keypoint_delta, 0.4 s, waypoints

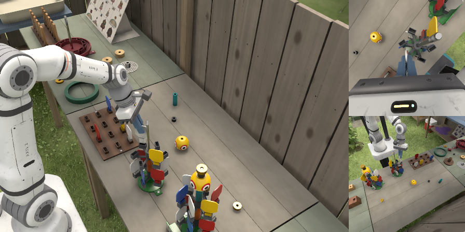R -105 848 843, 34 94 -9, -26 0 -97, 2. Base. Camera 1939, 1 68 73, 100 -1 0

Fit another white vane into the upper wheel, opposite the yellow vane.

R500517500499500497501500505
